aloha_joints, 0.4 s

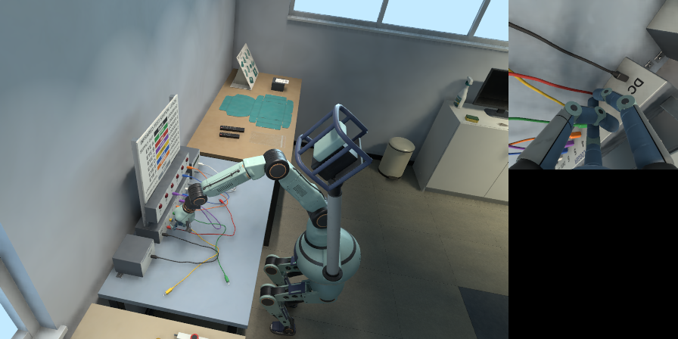R joints -19 25 84 -19 37 31, 619 167 50, 41 -1 -91, 91 -1 41, 13, tips 0 27 108, 7 4 147, -8 4 147. Torso joints 104. Base. Camera 212 1174 1236, 6 -79 -61, -98 -16 10
[-0.324, 0.442, 1.458, -0.337, 0.653, 0.545, 0.09, 0.000, 0.027, 0.108, 0.007, 0.004, 0.147, -0.008, 0.004, 0.147, 0.104, 0.000, 0.000, 0.000]

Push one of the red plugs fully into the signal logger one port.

[-0.323, 0.449, 1.454, -0.338, 0.650, 0.545, 0.08, 0.000, 0.026, 0.105, 0.007, 0.004, 0.147, -0.007, 0.004, 0.146, 0.104, 0.000, 0.000, 0.000]
